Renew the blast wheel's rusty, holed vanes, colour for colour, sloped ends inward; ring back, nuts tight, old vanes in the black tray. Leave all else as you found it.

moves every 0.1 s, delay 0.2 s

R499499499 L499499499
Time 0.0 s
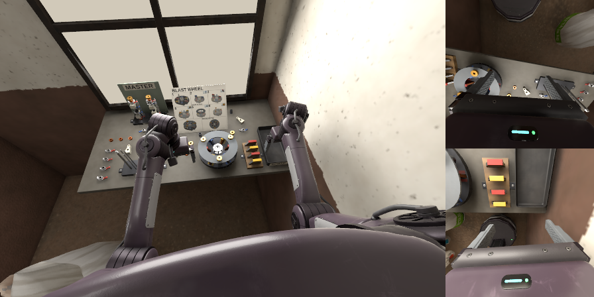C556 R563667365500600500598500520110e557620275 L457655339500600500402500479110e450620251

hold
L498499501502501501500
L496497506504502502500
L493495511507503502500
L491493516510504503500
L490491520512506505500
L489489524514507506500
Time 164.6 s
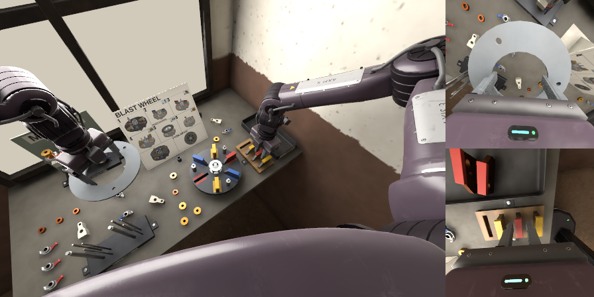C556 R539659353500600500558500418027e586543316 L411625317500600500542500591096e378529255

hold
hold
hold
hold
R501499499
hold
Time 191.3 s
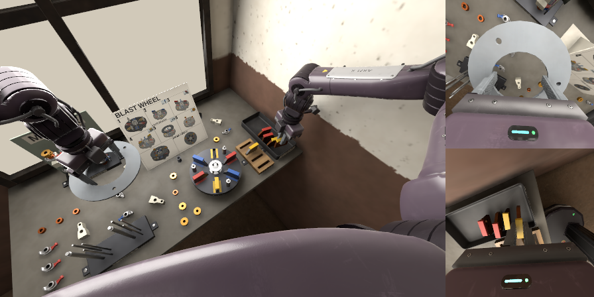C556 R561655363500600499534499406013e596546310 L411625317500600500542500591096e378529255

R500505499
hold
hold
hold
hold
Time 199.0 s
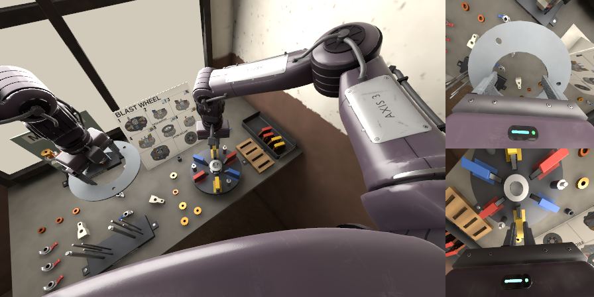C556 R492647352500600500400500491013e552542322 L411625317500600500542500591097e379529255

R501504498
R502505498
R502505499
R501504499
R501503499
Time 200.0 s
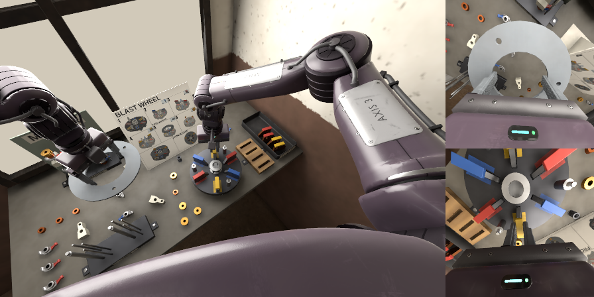C556 R492652352500600500400500491013e551546323 L411625317500600500542500591097e379529255

hold
hold
hold
R501499499500500500514
hold
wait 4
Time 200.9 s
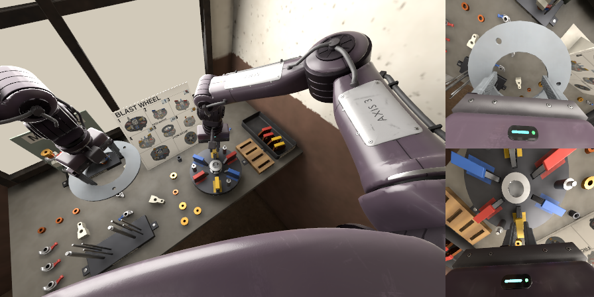C556 R492652352500600500400500491023e551546323 L411625317500600500542500591097e379529255

hold
R502487499
R502472498
R510462495
R522461490 L503496498
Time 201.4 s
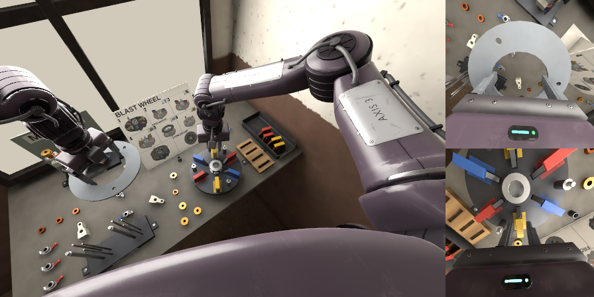C556 R492650352500600500400500491027e551544323 L411625317500600500542500591097e379529255

R536472485 L516496502
R548488480 L534496506
R554498478 L550496510
R554500478 L560496512
R553499478e545496482 L563496512e533495541
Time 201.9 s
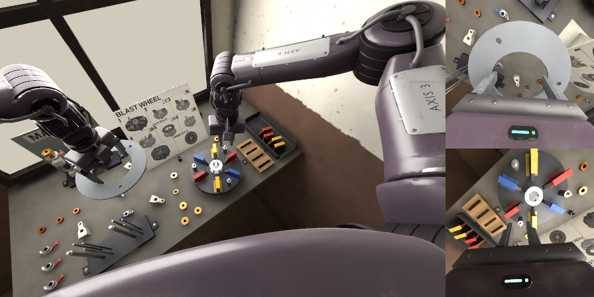C556 R506634347500600501400500491027e570535320 L418625318500600500541500591097e382528260

R553499478 L562497512e537496540
R552498477 L561496512e540498537
R552499477 L562496511e543501535
R551499478 L562496512e547502532
R548499479 L561497512e549503528
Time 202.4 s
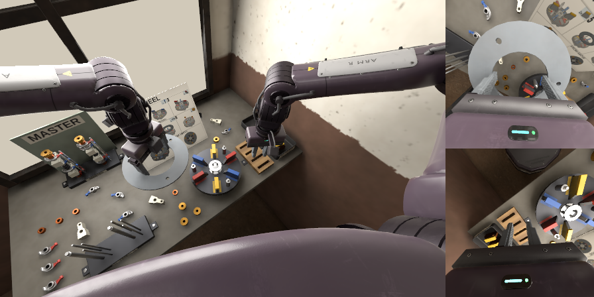C556 R535635335499600500400500491027e597534307 L451625325500600500541500591096e399527280

R539499483 L561498512e551505524
R527498487 L559499512e553507520
R514499492 L544513508e544514515
R503499497 L526530505e530521511
L509537502e519524508
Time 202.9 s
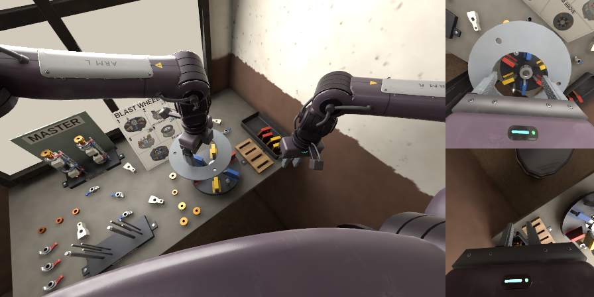C556 R557635325499600500400499491027e616540288 L485626332500600500541501591096e426529295

L500533501e509521505
L497524499e504517503
L498516498e505511502
L499507498
hold
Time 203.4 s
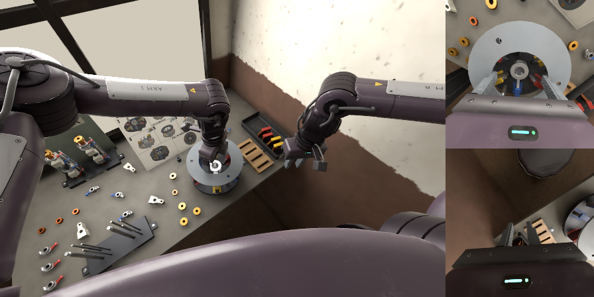C556 R558635325500600500400500491027e617540287 L493644334500600500541500591096e436542299

hold
hold
hold
hold
R499499498
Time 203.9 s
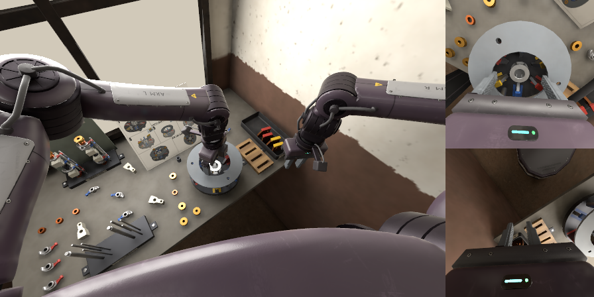C556 R558635325500600500400500491027e616540287 L492646334500600500542500591096e436542299

R498498498
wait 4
R499499498
hold
L499498498
L499500499500499500500
L498501499
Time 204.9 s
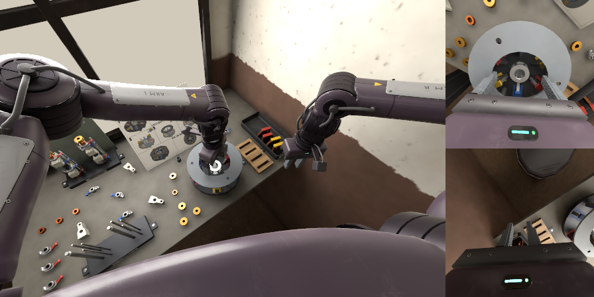C556 R558635325500600500400500491027e616540287 L492646334500600500542500591096e436542299

L499501499
L499502498
L499503499
L499502499
L499502499
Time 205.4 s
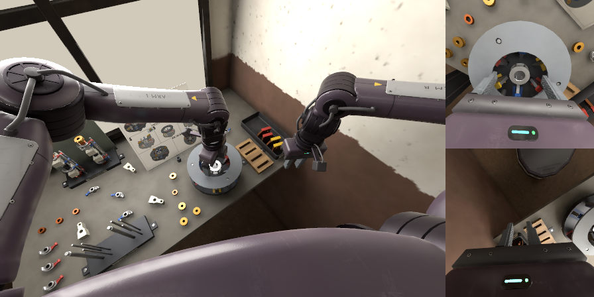C556 R558635325500600500400500491027e616540288 L492649334500600500541500591096e436544299

L499502498
L499500498
hold
hold
hold
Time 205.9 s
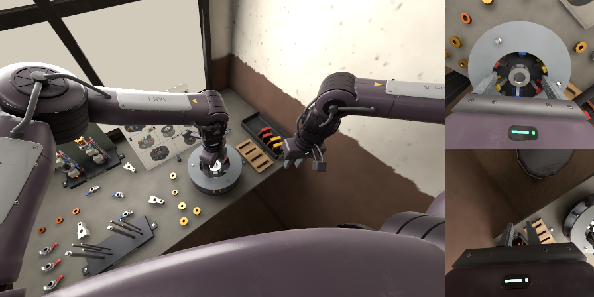C556 R558635325500600500400500491027e616540288 L492651334500600500541500591096e436545300

hold
R499499499500500500515 L499500498500500500490
L499500498500500500490
L499500498500500500490
hold
L500499500501500500486
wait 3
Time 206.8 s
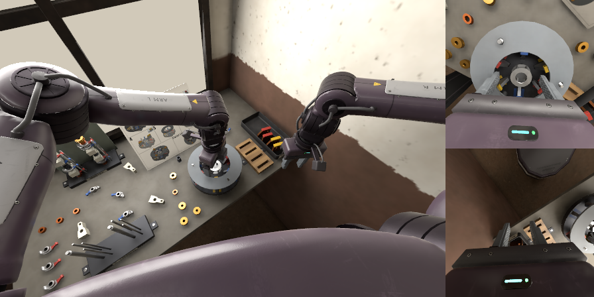C556 R558635325500600500400500491042e616540288 L492651334500600500541500591086e437545300

hold
hold
hold
R500499499 L499490499
L499477499
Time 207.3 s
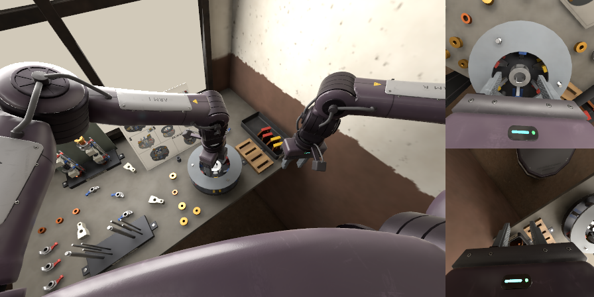C556 R558635325500600500400500491042e616540288 L492651334500600500541500591078e437545300

L499463499
R498499498 L498453498
R487499494 L485455494e483472492
R473499489500499500500 L468465490e469475488
R458500485500498500500 L454481487e458485485
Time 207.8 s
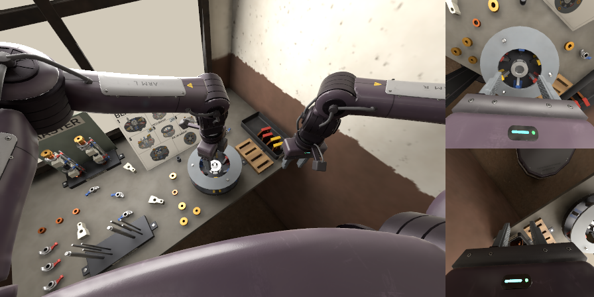C556 R557635325500600500400500491042e615539289 L491633334500600501541499591078e430533297

R448500482500497500500 L446493485e455493483
R445500480500497500500 L443499484e455496480
R445500480500498500500 L444500484e456497476
R446500480500498500500 L446500483e459498473
R447500479500497500500 L445499483e461498470
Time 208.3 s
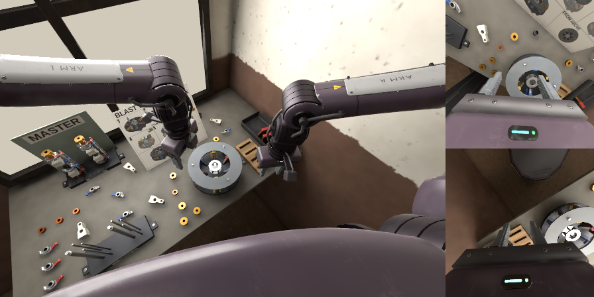C556 R535635317500600500401500487042e601534304 L468626328500600501541499591078e411528289

R446500479 L444499483e464500468
R445501480500498501500 L444500484e467500466
R445501480500497501500 L445500484
R446500480500497500500 L446499484
R448502481500497500500 L447499484
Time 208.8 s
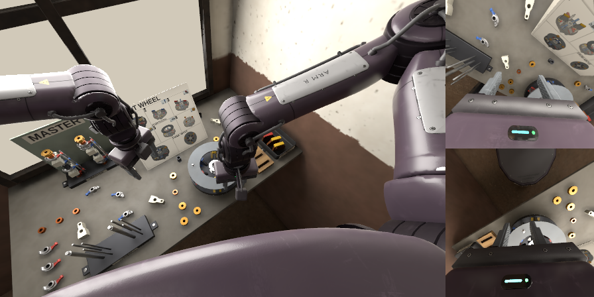C556 R502636305500600500402500482042e563534321 L434626319500600501541499591078e385528267

R450506482 L449499484
R464518486500499501500 L459500487
R482532492500499501500e473519498 L471499491e493501482
R495539498 L486499496e498499493
R501540500
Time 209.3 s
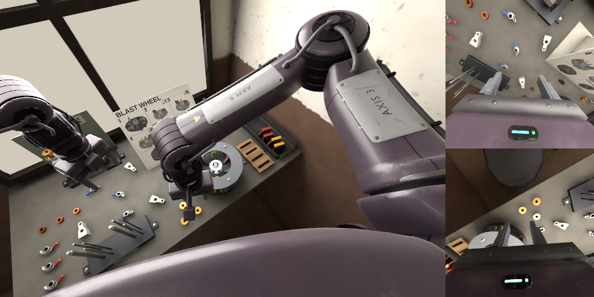C556 R478642297501600500402500478042e539541321 L408627312501600500541499591078e376531249

R503535500 L502499499
R502528499
R501516499
hold
R501499499
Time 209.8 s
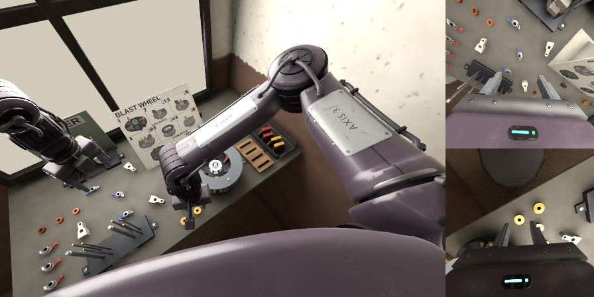C556 R477659297500600499402500478042e534551321 L405626311500600500541500591078e375531248

hold
hold
hold
hold
R502500500 L502499500
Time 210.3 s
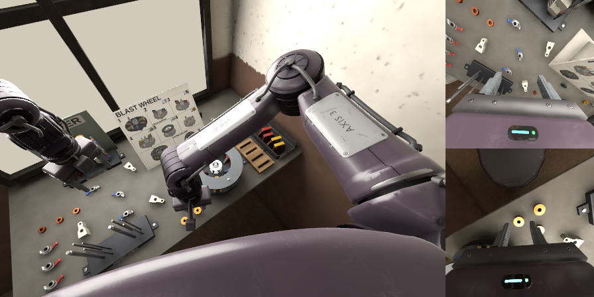C556 R477661297500600500402500478042e535552321 L405626311500600500541500591078e375531248

R503500500
hold
L502499499
hold
R501502499
R501510498
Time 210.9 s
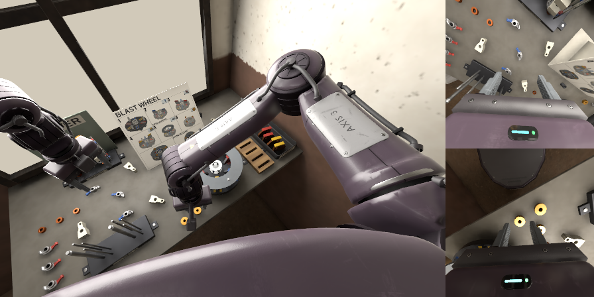C556 R477661297500600500402500478042e535552321 L406626311500600500541500591078e375531249

R501516498
R501517499
R501512500
R501506499
R501501499
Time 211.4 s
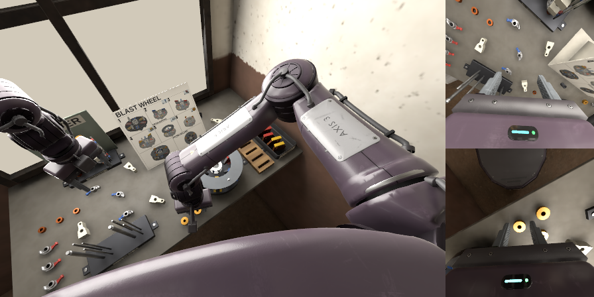C556 R477668297500600500402500478042e534556320 L406626311500600500541500591078e376531249

hold
hold
R501499499501500500460
R501499499501500500460
R501499499500500500460
R501500500500500500461
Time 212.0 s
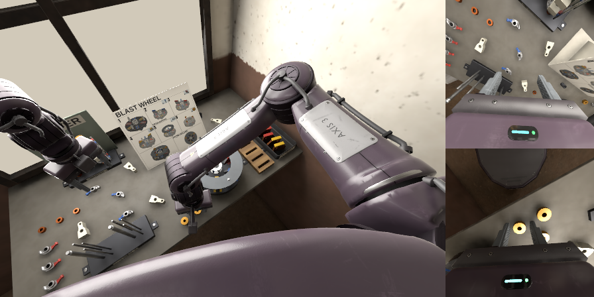C556 R477669296500600500402500478039e533557320 L406626311500600500541500591078e375531249

R501500500
hold
R501493499
R501477499
R501460500e506474503
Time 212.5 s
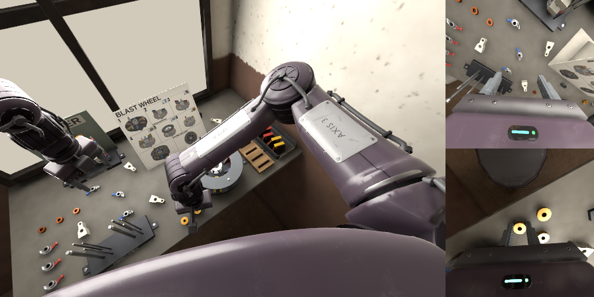C556 R477667296500600500402500478025e533556320 L406626311500600500541500591078e375531249

R501447499e508464502
R503443502500495500500e512463501
R507449512500485500500
R511461523499474500500
R516481534499463499500
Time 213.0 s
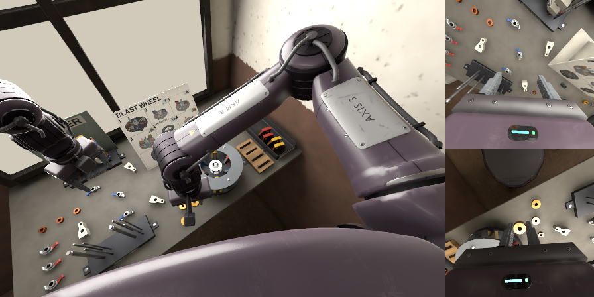C556 R478642299500600501405500468025e540538321 L406627311500600500541500591078e376531249

R519495541500455500500
R519500543500452500500e517483497
R520499543500451500500e511482495
R520499542500451500500
R520499542500451501500
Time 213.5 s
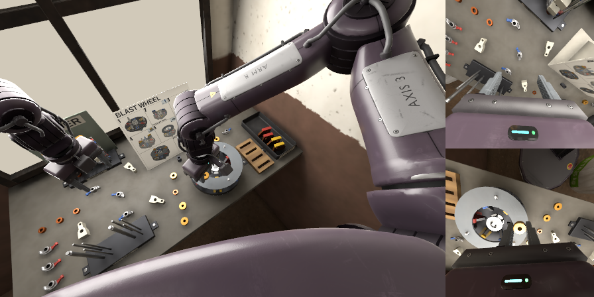C556 R488636321500600500459500409025e551527319 L406626311500600500541500591078e375531248

R520499543500451501500
R520499543501451500500
R519499542501452500500e507508503
R516501536500457500500e513522508
R514509526500469500500e508524508
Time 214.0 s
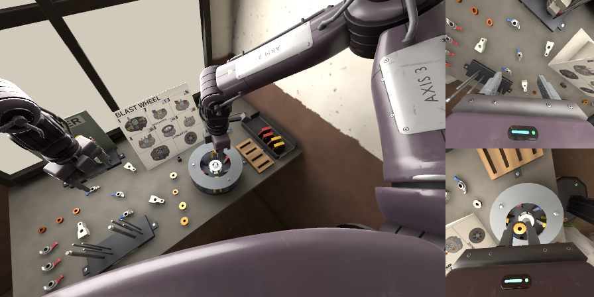C556 R498636345500600500549500413025e555523319 L406626311500600500541500591078e375531248

R509513516501481500500e500517505
R504514506501491500500
R501511500
R501506498
R501501498500500500500
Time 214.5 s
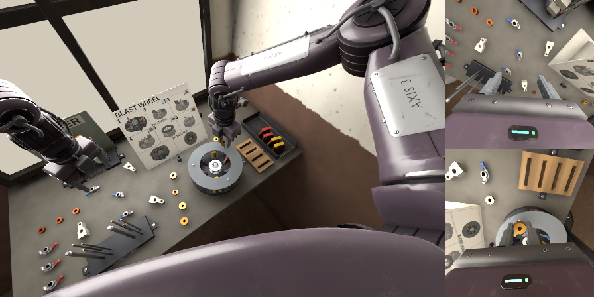C556 R502643353500600500574500433025e557531321 L406626311500600500541500591078e375531248

hold
hold
R502500500
R502501500
R501503499
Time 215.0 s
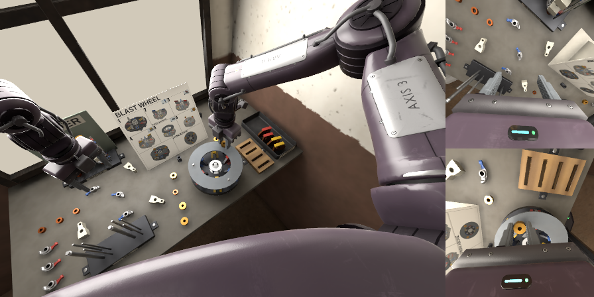C556 R502643353500600500574500433025e557532321 L406626311500600500541500591078e375531248

R501503498
R501503498
R502502499
hold
R501500499
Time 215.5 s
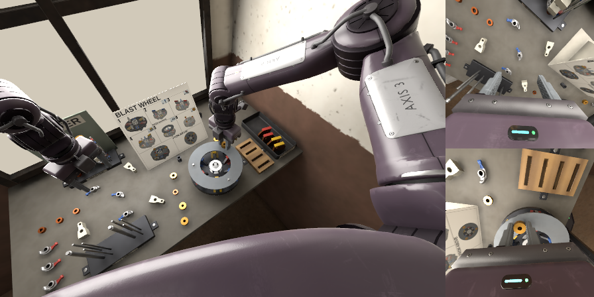C556 R502645353500600500574500433025e556533321 L406626311500600500541500591078e375531248

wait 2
R501500499500524500500
R501500499500548500500
R501500499500556500500
R501500499500557500500
R501500499500557500500
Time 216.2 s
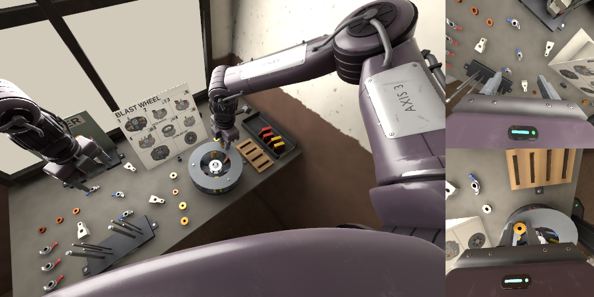C556 R502645353500600500536500407025e559538322 L406626311500600500541500591078e375531248

R501500499500557500500
R501500499500557500500
R501499499501556500500e504513501
R501499499501556500500
R501499499500557500500
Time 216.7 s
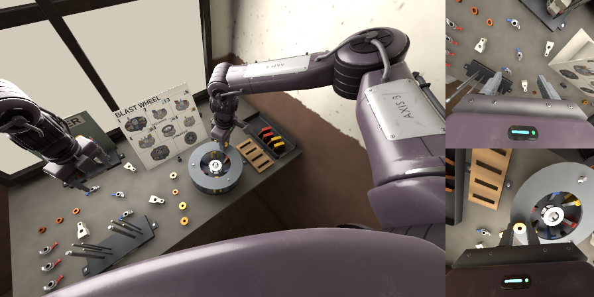C556 R502645353500600500434500424025e563546323 L406626311500600500541500591078e375531248

R501499499500557500500e499506500
R501499499500557500500e497499500
R501499499500557500500e497498500
R501499499500556500500e498501501
R501499499500556500500e497501500 Le501501503
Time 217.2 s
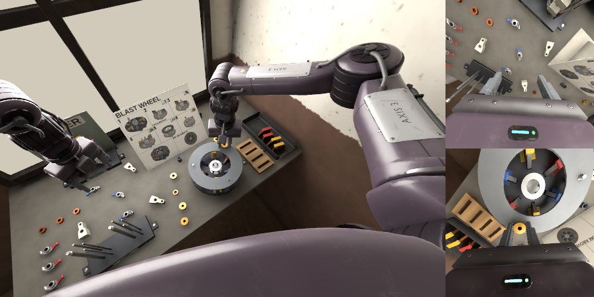C556 R502646353500600500403500523025e564549323 L406627311500600500541500591078e375532248

R501499499500557500500e497499500
R501499499500557499500e496502501
R501499499500557499500e496501501
R501499499500557500500e498501501
R501499499500556500500e497499501
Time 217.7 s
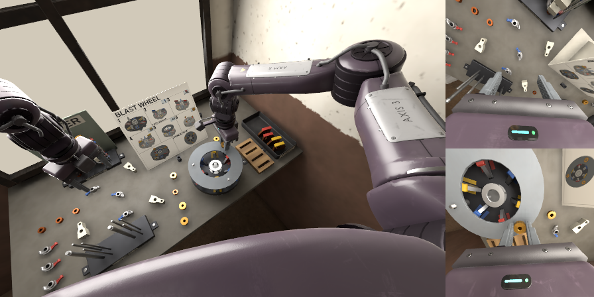C556 R502644353500600500474500597025e564548323 L405626311500600500541500591078e375531248

R501499499500556500500e498502501
R501499499500557500500e498501501
R501499499500557500500e498502501
R501499499500553500500e497499500
R501499499500533500500
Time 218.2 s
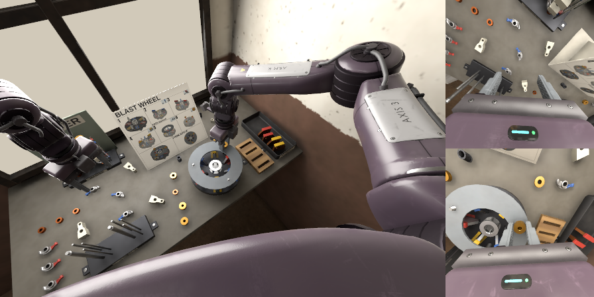C556 R502645353500600500573500568025e564549322 L406626311500600500541500591078e375531248

R501499499500511500500
hold
hold
R501499499500500500511
hold
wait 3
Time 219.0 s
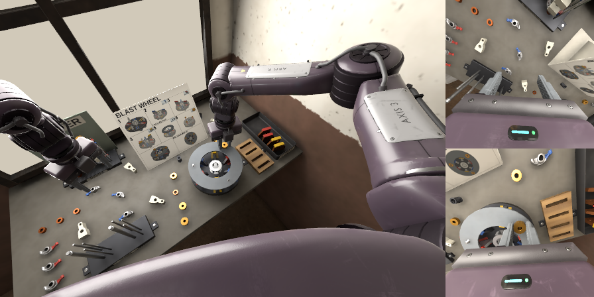C556 R502646353500600500594500535025e564549323 L405627311500600500541500591078e375531248

hold
R501499499500488500500
R502499499500466500500e493492500
R502500499500450500500
R501499499501445500500e493487500
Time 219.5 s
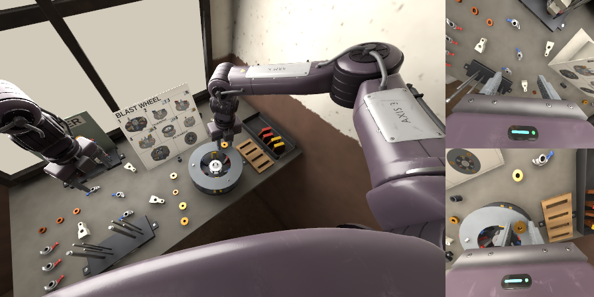C556 R502645353500600500591500541036e564549323 L406627311500600500541500591078e375531248

R500499498500445500500
R501499499500445500500e492485499
R502499499500445501500
R501499499500445500500
R501500499500445500500
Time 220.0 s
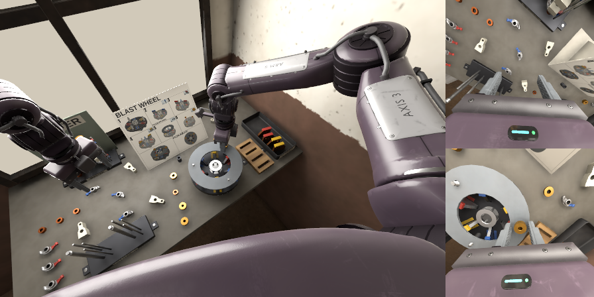C556 R502645353500600500513500599036e561541322 L405626311500600500541500591078e375531248

R501499500500445500500e496497500
R501499499500445500500e497503501
R502500499500445500500e497503501
R502500499500445500500e498500500
R501499499500445500500e498500500
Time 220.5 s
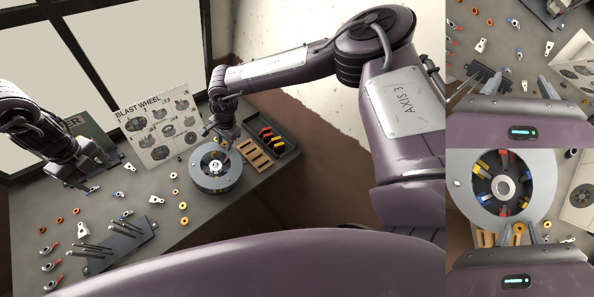C556 R502645353500600500420500561036e559537322 L406626311500600500541500591078e375531248

R501499498500445500500e500502500
R501499499500445501500e499504501
R501499499500445500500e499500500
R501500499500445500500e497500500
R501500499500445500500e498500500
